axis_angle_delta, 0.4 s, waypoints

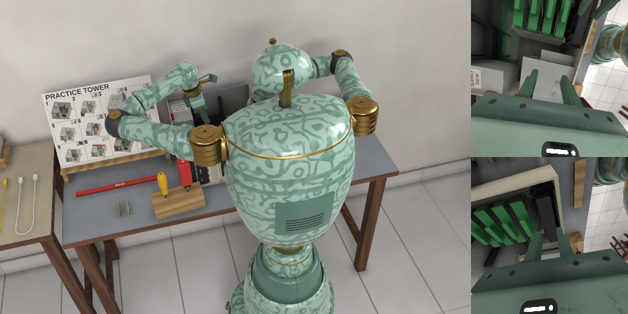R 338 49 988, 0 27 -96, -100 -2 -1, 28. L 400 205 1056, -1 -24 -97, -100 -1 1, 45. Base. Camera -1016 330 2238, 70 -11 -70, -21 -98 -6

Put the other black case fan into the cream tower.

right position: 1.4 -14.1 4.7; rotation: -0.27 0.96 -0.11 0.1
left position: 5.9 -15.3 -3.3; rotation: -0.83 -0.37 0.43 1.0
base: 0.0 0.0 0.0
